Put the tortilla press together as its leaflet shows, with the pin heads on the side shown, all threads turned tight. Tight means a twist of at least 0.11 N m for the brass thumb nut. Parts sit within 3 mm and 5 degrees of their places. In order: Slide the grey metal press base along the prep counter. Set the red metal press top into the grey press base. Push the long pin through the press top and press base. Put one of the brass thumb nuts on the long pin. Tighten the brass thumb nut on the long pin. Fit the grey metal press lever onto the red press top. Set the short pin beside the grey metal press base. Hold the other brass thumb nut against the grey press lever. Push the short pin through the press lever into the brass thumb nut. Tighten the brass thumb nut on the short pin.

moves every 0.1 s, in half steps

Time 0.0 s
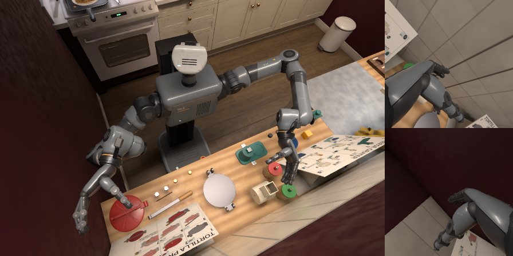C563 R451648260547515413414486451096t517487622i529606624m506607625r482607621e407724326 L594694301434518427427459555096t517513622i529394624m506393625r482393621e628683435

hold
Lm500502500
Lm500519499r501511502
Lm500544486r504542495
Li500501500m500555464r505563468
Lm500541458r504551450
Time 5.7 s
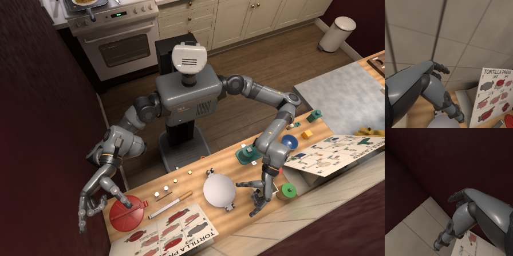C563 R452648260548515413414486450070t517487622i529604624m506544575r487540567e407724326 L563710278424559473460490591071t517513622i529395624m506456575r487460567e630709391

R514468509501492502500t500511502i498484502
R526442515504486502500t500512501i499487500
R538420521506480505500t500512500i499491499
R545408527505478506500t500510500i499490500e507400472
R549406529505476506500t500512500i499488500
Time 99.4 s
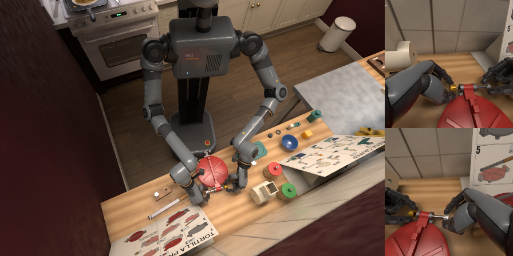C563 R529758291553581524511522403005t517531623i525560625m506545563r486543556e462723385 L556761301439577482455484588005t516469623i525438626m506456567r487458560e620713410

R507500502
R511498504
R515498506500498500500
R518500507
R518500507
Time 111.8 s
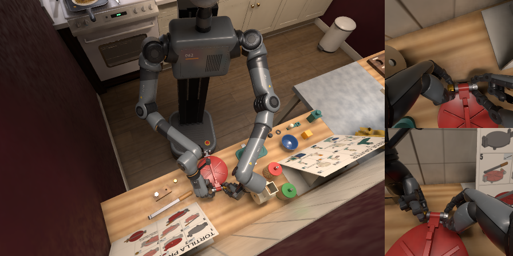C563 R536757294556583505502504400003t517534623i525563625m506544572r487540564e453724389 L554760299442567547458426553004t516467624i525438625m506456573r487459564e595692378

R502504499523500508500m500500497r500500497 L502496503474500492500m500500497r500500497
R503502498537500513500m500500497r500500497 L504498505457500489500t503485495m500500497r500500497e583520545
R502504496552500516500t502513496m500500497r500500497 L503500508441500484500m500500497r500500497
R501506492566500518500 L503500510426500481500
R500506493567498520500m500500497r500501497 L500500513427500482500t503484495m500500497r500499497
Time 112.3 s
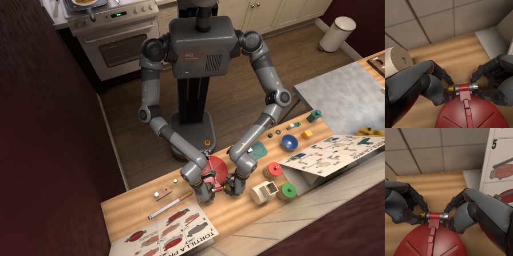C563 R536757293548580535499541409003t517533623i525562625m506544568r487540560e462714375 L554760300452587512451462579004t516468623i525439625m506456568r487459560e614698391

R500506497559498519500 L498502511434502485500
R500504500542498513500m500500497r500501498e567420453 L499504508452502489500m500500497r500499498
R498502504523500508500 L498504507475500494500
Lm500499498r500499499
Rm500501499r500501499 L500502503497500500500
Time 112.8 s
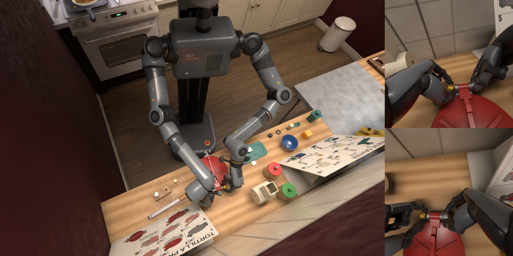C563 R536757293541569560495567426003t516533623i525562625m506544564r487541557e477698364 L553760300459589480450496587003t516467623i525438625m506456565r487458558e619705400

hold
hold
Rt502510497i499488497 L501502502503500500500t502489497i499512496
R498502507496500498500t501503499i500496499 L501500502507500502500t501496499i500504499
R497502510478500494500t500499500i500500499 L503500498525498506500t500501500i500499500
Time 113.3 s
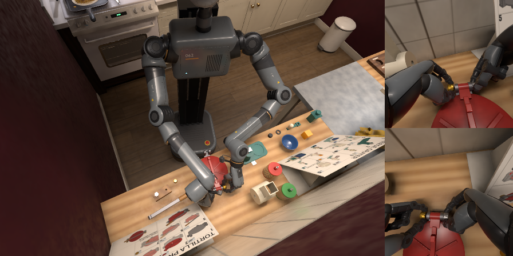C563 R536757293542570558495566425004t517533623i525563625m506545563r486542557e475699365 L553760300458589482451494587004t517466623i525437625m506455564r486457557e619705400

R497502510460500490500t500499500i500501500e427580549 L505500494548498511500t500502500
R496500511442500483500t500498500i500501500e420590570 L506500488566498515500t499502500i500499500e459466441
R497500510433500480500t500497500i500501500e419584583 L505500486577500520500t499503500i500498500e430468430
R500500510437500482500t500497500i500502500 L503498490573502521500t499503500i500497500
R502500509449500485500 L500496493559502516500
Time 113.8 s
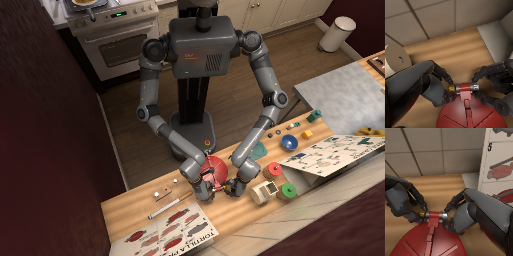C563 R536758294550583523501527404008t517530623i525566625m506545563r486542557e456719382 L554760300447580527454446570009t516471623i525435625m506455564r486457557e606696385

R503504508462500489500 L499498496544500512500t500501500
R502506506480498493500i500499499 L500500497523500508500t501502500m500501505r500501504
Rt498498500 L502500499m500501507r500501505
R503506500499500498500i500499500 L503500500500500497500m500501507r500501505
Rt497496501 Lm500500506r500501505
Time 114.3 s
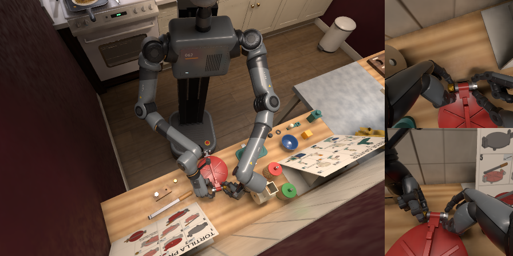C563 R536757294556583505503504400008t517531622i525566624m506545563r486542557e453723389 L554759300441566546459426553012t517474623i525433625m506457570r487459562e595692378

L502502499r500501504
Rt498496501
Rt498495501 Lr500500502
Rt499499501i499496500m500499511r500498510 Lt500497500i499505499m500500501
Rt500501501i500495500 Lt500496500i499506499
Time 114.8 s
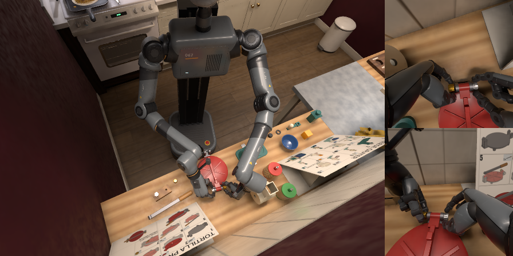C563 R536757294556583505503504400007t517531622i525565625m506544566r487541559e453724389 L554759300442567546458427553011t517473623i525434625m506456574r487460566e595692378

Ri500495500m500500509 Lt500496500
Rt500502501i500500499 Lt500496500i500499500
Rt500498500i500496499 Lt500497500
Rt500504499i499491498m500500499r500500499 Li500504499
Rt501509497i499484495m500500497r500500497 Lt501493498i499511497m500500497r500500498
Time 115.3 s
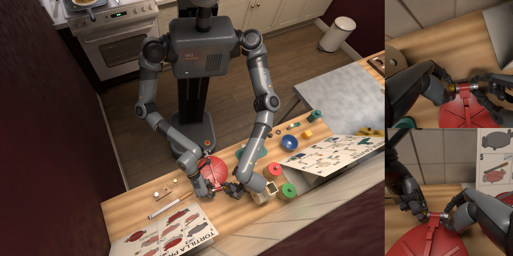C563 R536757294556583505502504400004t517533623i525564625m506544575r487540566e453724389 L554760300442567546458427553006t517468623i525436625m506456575r487459567e595692378

Rt501512496i499482494 Lt502487496i499516495r500500497
R501504502505500504500m500500497r500500497 L500500500494500499500t502486495m500500497
R500504500520500507500m500500497r500500497 L500498503475500494500t502485495i499514495m500500497r500500497
R502504499536500511500m500500497r500500497 L499496506459500488500m500500497r500500497
R502504496551500515500m500500497r500500497 L500496507445500486500m500500497r500500497
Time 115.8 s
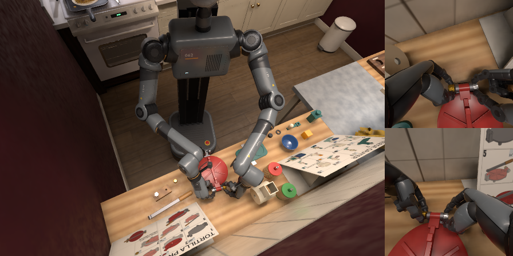C563 R536757294553583515502517401003t517533623i525562625m506544570r487540561e455720384 L554760300445576535455438565004t516467623i525438624m506456570r487459562e604695384

R500506493564500519500 L500500510428500481500m500500497r500500497
R498506494567498520500m500500497r500501497 L497500512426500481500
R498506497560498517500 L497500512434502485500m500500497r500499497
R500504500548500514500m500500497 L496502511448502487500
R498502504527500510500t502513496i499485494m500500497r500501499e548446471 L496502508470500493500e508520527
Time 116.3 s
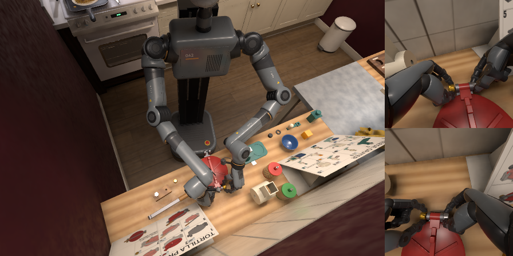C563 R536758293543572555496562422003t517533623i525562625m506544566r487541558e475700366 L554760300457590487450489586004t516468623i525439624m506456566r487459558e618706400

Lm500499498r500499499
hold
hold
R498502507500500500500t501508498i499488497m500501500 Lt502491498i499511497
R498502507496500498500t500502499i500496499m500501500 L500500500507500502500t501497499i500503499
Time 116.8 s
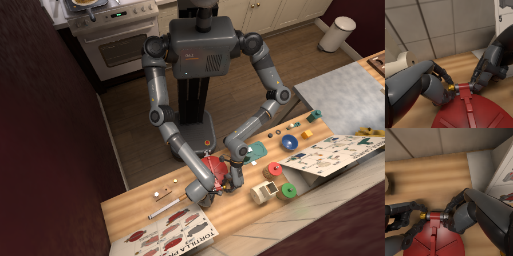C563 R536757293541569559494567426003t517534623i525563625m506544563r487542557e476698364 L554760300459589480450497587004t516467623i525438625m506455564r486458557e619706401

R497502510478498494500t500499500i500501500m500499500e456554528 L502500496528500507500t500501500i500499500m500500501
R496502511459498488500t500498500m500499500e432584553 L502500493548500511500t500502500
R496502511444500485500t500498500i500501499e420592570 L504500489565500517500t500502500i500498500
R497500510434500482500t500497500i500501499 L503498488574500519500t499503500i500498500
R500498510438500481500 L503496490570500517500
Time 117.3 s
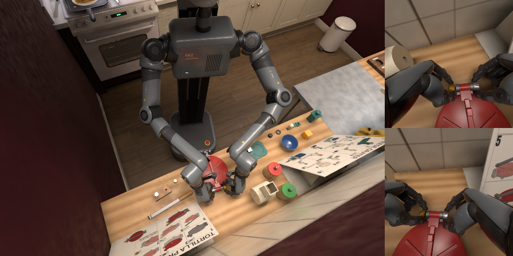C563 R536758294548583529500533406007t517531623i525566625m506544563r487542557e460717378 L554761300449583520453453574009t516470623i525435625m506455564r486458557e612697388

R502498509450500483500i500501500 L501496492559500516500t500501500
R503502508460500487500 L499500496547500513500
R502504506478500494500 L499500498525500506500t501502500m500501504r500502504
Li500499500m500500506r500502506
Rt498497501 L504500499500500500500m500500506
